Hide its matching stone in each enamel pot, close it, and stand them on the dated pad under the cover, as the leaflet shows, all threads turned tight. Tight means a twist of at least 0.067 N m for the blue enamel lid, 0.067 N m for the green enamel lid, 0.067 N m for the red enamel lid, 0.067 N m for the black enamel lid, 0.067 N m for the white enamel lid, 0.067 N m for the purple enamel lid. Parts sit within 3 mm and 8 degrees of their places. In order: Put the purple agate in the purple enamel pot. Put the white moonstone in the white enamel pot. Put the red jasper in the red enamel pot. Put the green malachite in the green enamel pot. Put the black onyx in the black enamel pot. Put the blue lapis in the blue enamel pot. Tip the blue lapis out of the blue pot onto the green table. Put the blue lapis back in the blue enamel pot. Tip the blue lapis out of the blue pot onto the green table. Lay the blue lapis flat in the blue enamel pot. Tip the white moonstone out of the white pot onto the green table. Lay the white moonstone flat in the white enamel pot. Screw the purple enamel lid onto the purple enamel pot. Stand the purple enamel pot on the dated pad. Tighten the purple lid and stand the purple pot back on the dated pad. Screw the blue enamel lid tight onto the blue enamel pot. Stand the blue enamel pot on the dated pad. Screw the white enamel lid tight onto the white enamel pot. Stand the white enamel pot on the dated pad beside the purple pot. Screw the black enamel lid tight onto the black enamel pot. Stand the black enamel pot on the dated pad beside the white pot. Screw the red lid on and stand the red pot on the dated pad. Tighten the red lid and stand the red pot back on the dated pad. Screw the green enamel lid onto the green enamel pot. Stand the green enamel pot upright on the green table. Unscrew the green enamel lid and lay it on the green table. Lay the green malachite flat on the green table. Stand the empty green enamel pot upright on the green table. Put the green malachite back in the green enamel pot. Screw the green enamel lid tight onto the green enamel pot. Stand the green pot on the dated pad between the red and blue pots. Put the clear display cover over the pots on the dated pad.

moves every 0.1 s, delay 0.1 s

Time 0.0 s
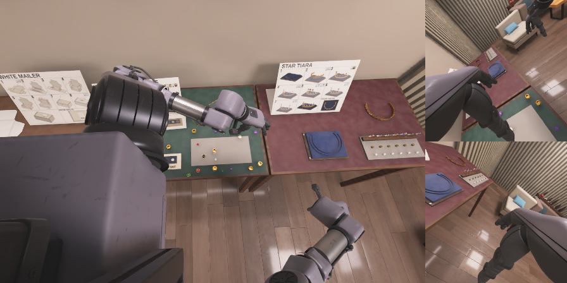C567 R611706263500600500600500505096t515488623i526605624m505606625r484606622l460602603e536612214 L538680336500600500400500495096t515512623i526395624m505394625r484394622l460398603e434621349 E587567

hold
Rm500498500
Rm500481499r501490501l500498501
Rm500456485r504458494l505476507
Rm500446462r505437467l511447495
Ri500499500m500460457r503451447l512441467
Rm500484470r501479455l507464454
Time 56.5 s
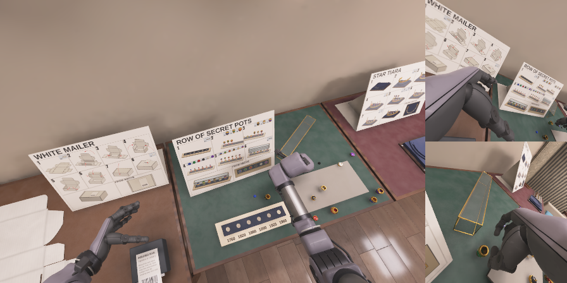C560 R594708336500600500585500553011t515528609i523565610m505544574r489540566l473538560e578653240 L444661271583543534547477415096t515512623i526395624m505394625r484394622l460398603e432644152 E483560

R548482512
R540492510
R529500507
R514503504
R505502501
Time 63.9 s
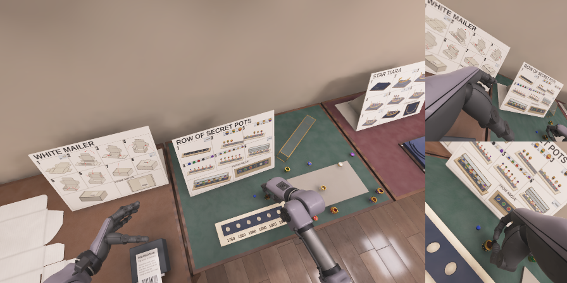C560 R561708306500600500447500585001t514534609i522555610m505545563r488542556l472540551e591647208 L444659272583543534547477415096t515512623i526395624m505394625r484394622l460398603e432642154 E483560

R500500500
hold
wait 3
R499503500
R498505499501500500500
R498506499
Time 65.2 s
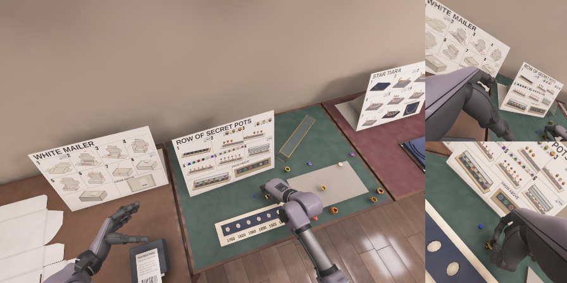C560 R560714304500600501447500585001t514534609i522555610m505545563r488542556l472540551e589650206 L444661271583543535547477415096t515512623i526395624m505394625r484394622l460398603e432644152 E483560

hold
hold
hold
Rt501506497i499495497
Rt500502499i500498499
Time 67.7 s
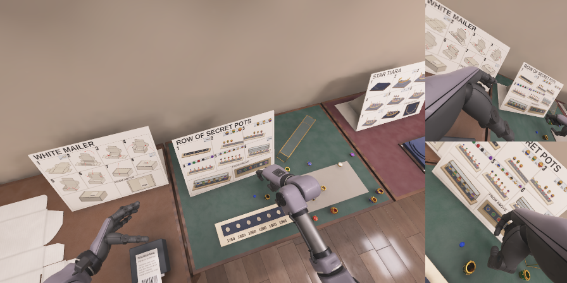C560 R556703316500600501447499585011t515528608i523565610m505543574r489540566l473538560e586652216 L444661271583543535547477415096t515512623i526395624m505394625r484394622l460398603e432644152 E483560

hold
R500500500
hold
hold
hold
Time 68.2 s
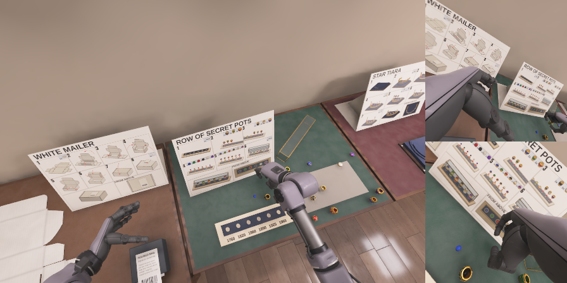C560 R556700319500600501447500585011t515528608i523565610m505543574r489540566l473538560e585650220 L444659272583543534547477415096t515512623i526395624m505394625r484394622l460398603e432642154 E483560

R496506494
R492513487
R487521480
R484525477
R485523478
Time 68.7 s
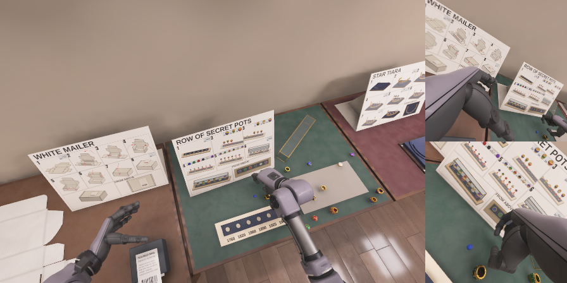C560 R552706313500600501447500585011t515528608i523565610m505543574r489540566l473538560e581651216 L444659272583543534547477415096t515512623i526395624m505394625r484394622l460398603e432642154 E483560

R488517483
R494509492
R498504497
hold
hold
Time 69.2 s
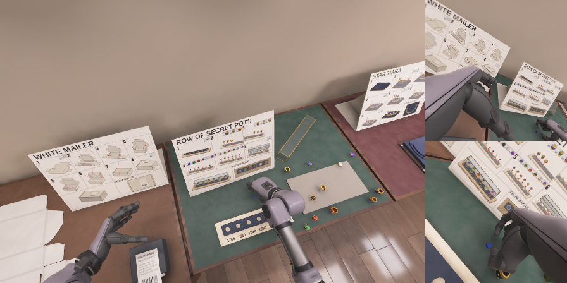C560 R547715306500600501447500585011t515528608i523565610m505543574r489540566l473538560e573654208 L444661271583543535547477415096t515512623i526395624m505394625r484394622l460398603e432644152 E483560

hold
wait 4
R500504500
R500508501
R499511501499500500500
R499511500
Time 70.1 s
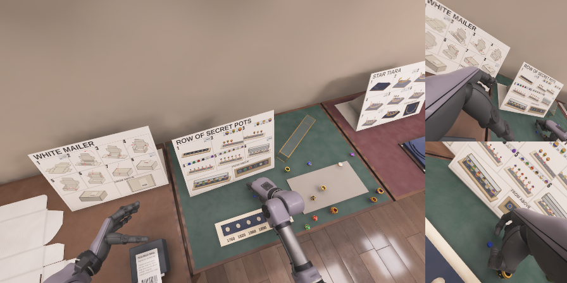C560 R548714308500600500447500585011t515528608i523565610m505543574r489540566l473538560e574652210 L444659272583543534547477415096t515512623i526395624m505394625r484394622l460398603e432642154 E483560

R500509500
R500507500
R500505500
R500504500
hold
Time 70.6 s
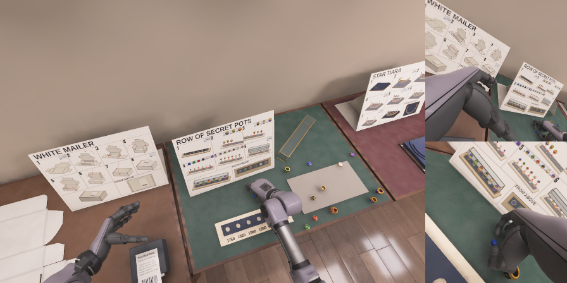C560 R547721306500600500447500585011t515528608i523565609m505543574r489540566l473538560e572655209 L444661271583543535547477415096t515512623i526395624m505394625r484394622l460398603e432644152 E483560

hold
R500499500t500501500i500499500
R500497500t500505500i500495500
hold
Ri500495500
Rt500502500i500495500
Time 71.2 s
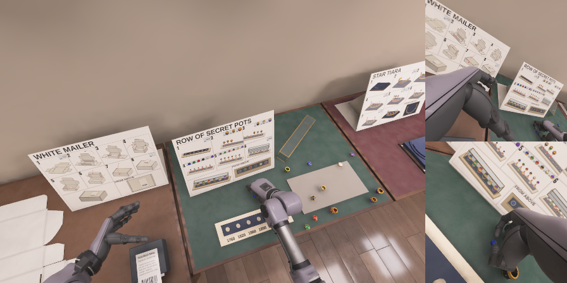C560 R547720307500600500447500585005t516532608i522560609m505543574r489540566l473538560e572655209 L444661271583543535547477415096t515512623i526395624m505394625r484394622l460398603e432644152 E483560

Rt500502500i500495500
Rt500502500i500495500
Rt500503500i500495500
Rt500500499i500499499
Rt501503498i500497497m500500499r500500498l500500499
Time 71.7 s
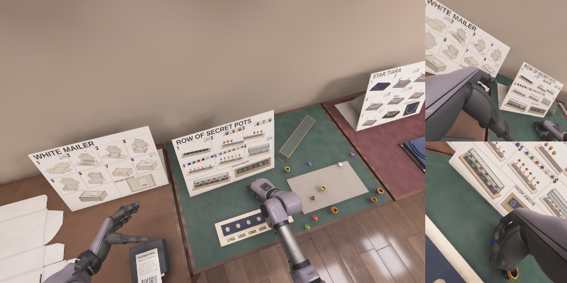C560 R547720307500600500447500585000t515534609i522555610m505543574r489540566l473538560e572655209 L444661271583543535547477415096t515512623i526395624m505394625r484394622l460398603e432644152 E483560

Rm500500497r500500497l500500497
Rt501505498i500496498r500500497
Rt501506498i500495498m500500497r500500497l500500498
Rm500500497r500500497l500500498
Rt501507497i500494497m500500497r500500497l500500498
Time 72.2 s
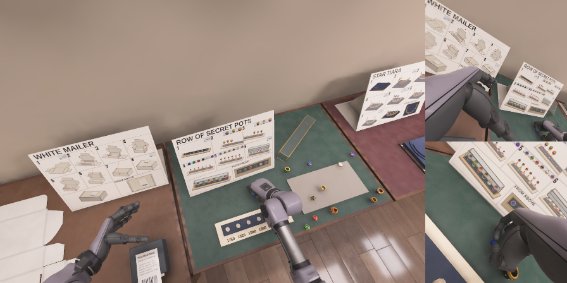C560 R547720307500600500447500585000t516534608i522555609m505544570r489540562l473538556e572655209 L444661271583543535547477415096t515512623i526395624m505394625r484394622l460398603e432644152 E483560

R500499500m500500497r500500497l500500498
R500494500
R502488500m500500497r500501498l500501498
R511484500500503500500
R523483499500507500500m500500497r500501498l500501498
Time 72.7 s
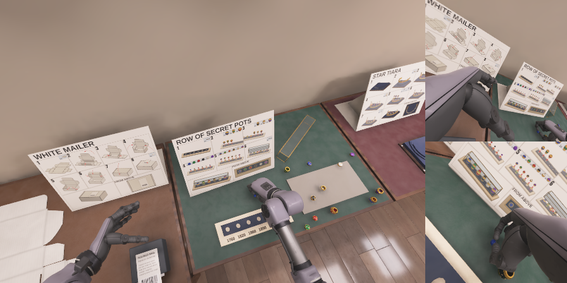C560 R548717307500600500447500585000t515534608i522555609m505544566r488541558l473538553e573654209 L444661271583543535547477415096t515512623i526395624m505394625r484394622l460398603e432644152 E483560

R539486497500513500500
R550491497500518500500
R556496497500522500500m500501499r500501499l500501499
R557497497500524500500
R557498497500526500500
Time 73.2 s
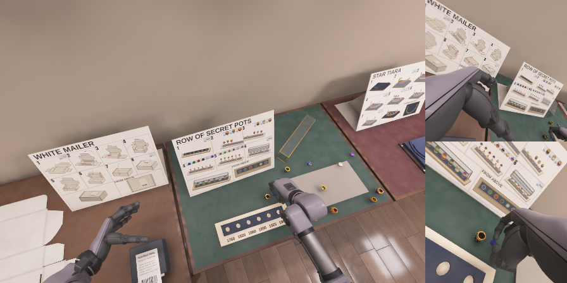C560 R571709307500600499474500597000t515534608i522555609m505544563r488542556l472539551e592646206 L444659272583543534547477415096t515512623i526395624m505394625r484394622l460398603e432642154 E483560

R558498497500529500500
R558498497501530499500
R558498496501531499500
R559499496500532499500
R558498497500533499500
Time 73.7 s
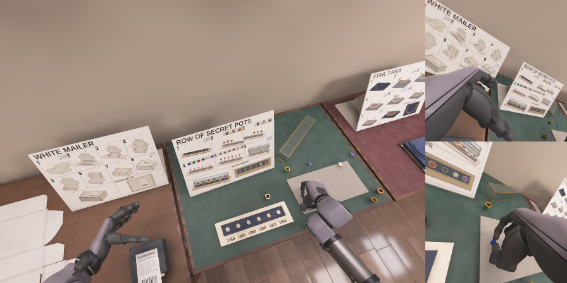C560 R601708305499600500525500597001t515534608i522555609m505545563r488542556l472540551e611636205 L444659272583543534547477415096t515512623i526395624m505394625r484394622l460398603e432642154 E483560

R558498497500533499500
R559498496500533499500
R559498497500532499500
R559498497500532499500
R558499496499531499500
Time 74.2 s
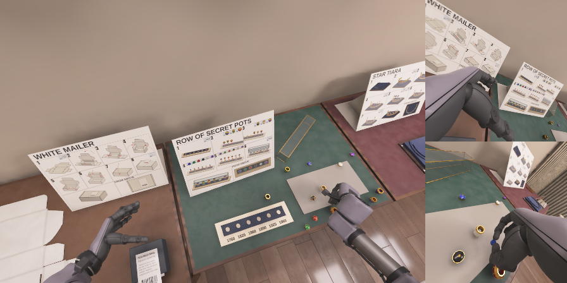C560 R631707303499600501574500568001t515534608i522555609m505545563r488542556l472540551e624626211 L444659272583543534547477415096t515512623i526395624m505394625r484394622l460398603e432642154 E483560

R558499496499530499500
R558499497500528500500
R558500497500526500500
R557502496499524499500
R551505497499520499500
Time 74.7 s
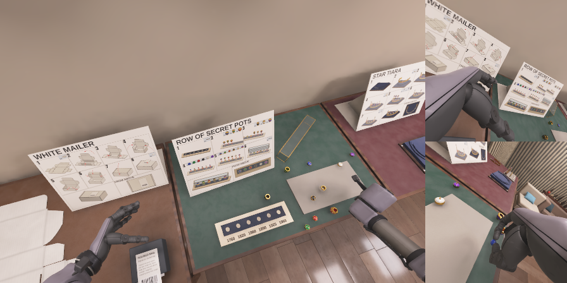C560 R660709301499600501597501524001t515534608i522555609m505545563r488542556l472540551e631622220 L444661271583543535547477415096t515512623i526395624m505394625r484394622l460398603e432644152 E483560

R540506497500515499500
R529506497500510499500
R516504498499505500500
hold
hold
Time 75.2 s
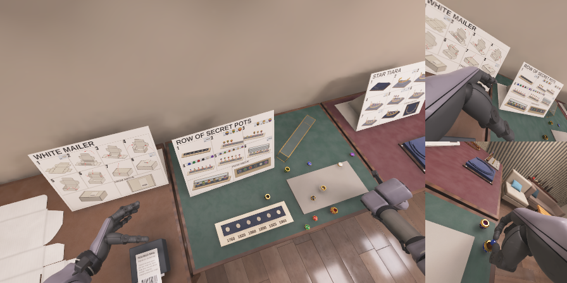C560 R677708301499600500600501504001t515534608i522555609m505545563r488542556l472540551e629621229 L444659272583543534547477415096t515512623i526395624m505394625r484394622l460398603e432642154 E483560

R499501499500500499500
hold
hold
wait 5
R501499500
hold
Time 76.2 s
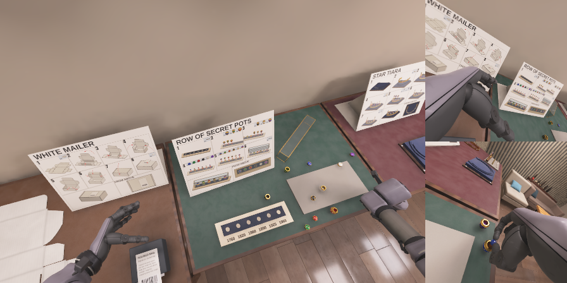C560 R676711299500600500600500504001t515534608i522555609m505545563r488542556l472540551e628624228 L444661271583543535547477415096t515512623i526395624m505394625r484394622l460398603e432644152 E483560

R501500501
hold
hold
R500503499
R500506499
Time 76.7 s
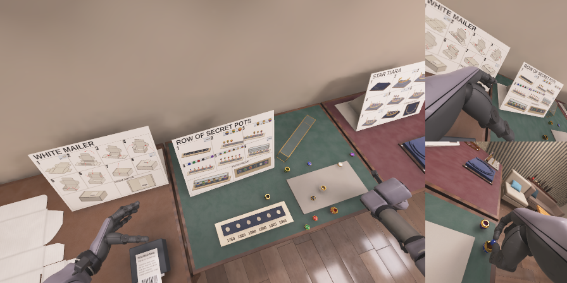C560 R676711300500600500600500504001t515534608i522555609m505545563r488542556l472540551e628624228 L444661271583543535547477415096t515512623i526395624m505394625r484394622l460398603e432644152 E483560

R499507499
R499506500
R500505500
R500504500
R500502500
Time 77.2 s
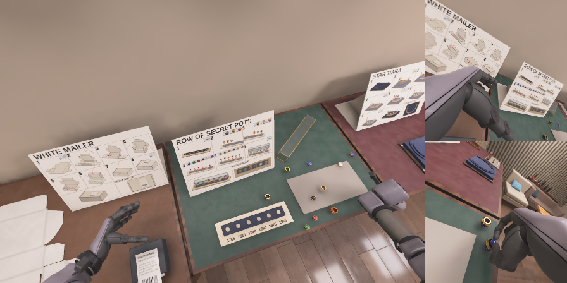C560 R676714299500600500600500504001t515534608i522555609m505545563r488542556l472540551e626627229 L444661271583543535547477415096t515512623i526395624m505394625r484394622l460398603e432644152 E483560

R500502500
hold
hold
hold
Rt501504499i500497499
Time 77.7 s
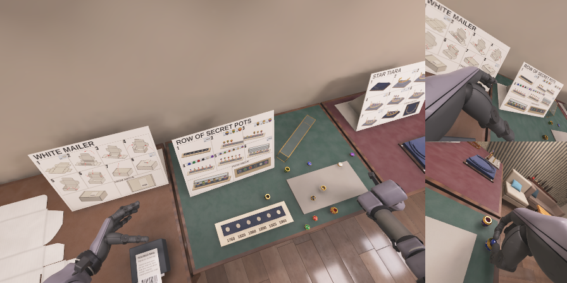C560 R676715299500600500600500504001t515534608i522555609m505545563r488542556l472540551e625628229 L444661271583543535547477415096t515512623i526395624m505394625r484394622l460398603e432644152 E483560

Rt500499500i500499500
Ri500501500
hold
Rt500498500i500503500m500500501r500500501l500500501
Rt500495500i501507500m500499505r500499505l500499504
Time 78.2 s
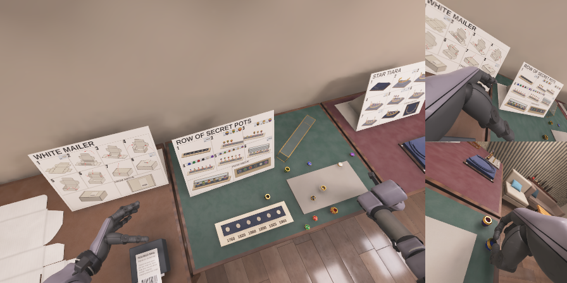C560 R676715299500600500600500504002t515533608i522555609m505545563r488542556l472540551e625628229 L444661271583543535547477415096t515512623i526395624m505394625r484394622l460398603e432644152 E483560

Rt500493500i501509500m500498507r500499505l500499504
Rt500496500m500499507r500499505l500499505
Rm500500506r500499505l500499504
Rr500499505l500499504
hold
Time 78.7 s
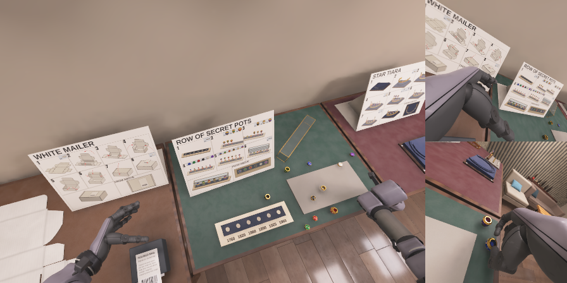C560 R676715299500600500600500504011t515527608i522565609m505543572r489541564l473538558e625628229 L444661271583543535547477415096t515512623i526395624m505394625r484394622l460398603e432644152 E483560

Rm500500501
R501495500
R502487499
R508477495
R517469489
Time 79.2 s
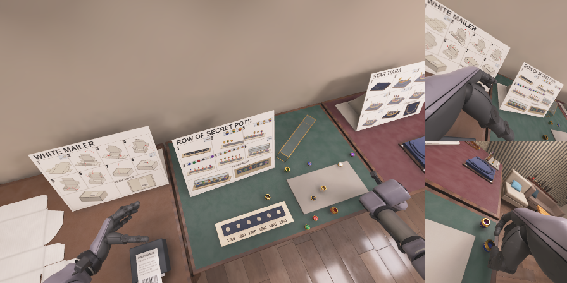C560 R676712299500600500600500504012t515527608i523565609m505543574r489540566l473538560e627626229 L444661271583543534547477415096t515512623i526395624m505394625r484394622l460398603e432644152 E483560

R522470486
R521476487
R514485490
R507493495
hold
